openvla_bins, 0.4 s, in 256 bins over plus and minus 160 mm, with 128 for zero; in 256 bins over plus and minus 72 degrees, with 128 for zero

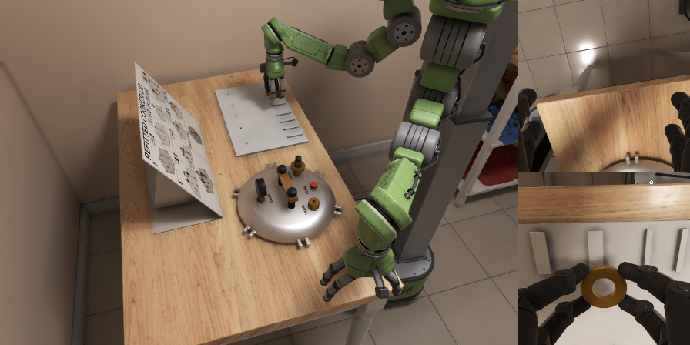R 60 -308 1531, 2 69 72, 26 69 -67, 27, tips 18 -21 146, 18 22 146, -18 22 146, -18 -21 146. L 220 246 856, 3 69 72, -100 7 -3, 126, tips 18 74 147, 18 -74 147, -18 -74 147, -18 74 147. Base. Camera 1730, -3 -70 -72

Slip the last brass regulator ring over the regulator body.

129 174 51 128 128 128 24 128 128 128 128 127 128 128 127 127 128 129 127 128 128 128 128 128 128 255 128 128 128 128 128 128 128 128 128 128 128 128 128 128 128
